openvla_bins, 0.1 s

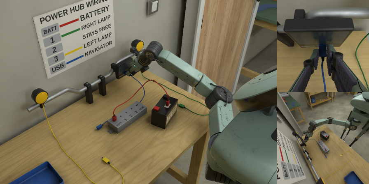R -40 -105 1497, -44 33 84, 71 -44 55, 17. Camera 1823, 0 -78 -62

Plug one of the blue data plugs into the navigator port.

128 128 128 128 128 128 57
